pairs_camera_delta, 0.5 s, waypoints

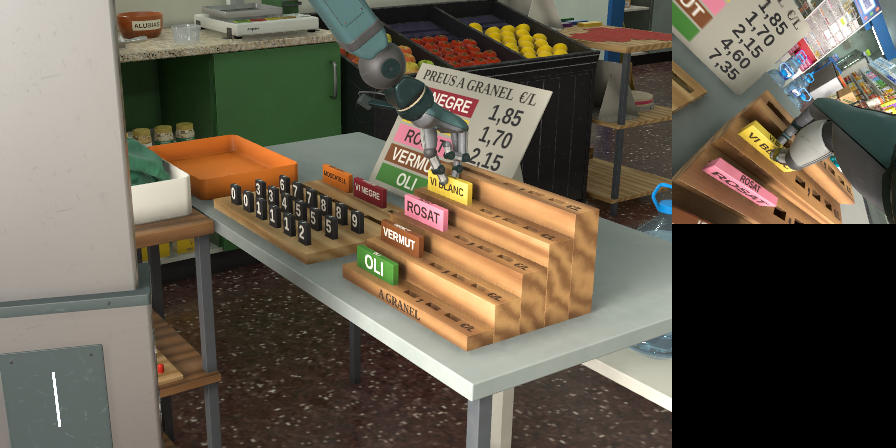R 194 -83 1607, 14 96 23, 87 -23 43, 1, tips 15 35 124, 16 58 125, 6 44 64. Base. Camera 1398, -1 -95 -33

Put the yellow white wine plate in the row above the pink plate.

position x=-2 y=-5 z=-3 rotation rx=+0.1 ry=-0.1 rz=+0.0 grip=+9 thumb thumb_x=+0 thumb_y=-8 thumb_z=+0 index index_x=-1 index_y=+8 index_z=+0 middle middle_x=+0 middle_y=+0 middle_z=+1 | base forward=+0 left=+0 turn_left=+0.0
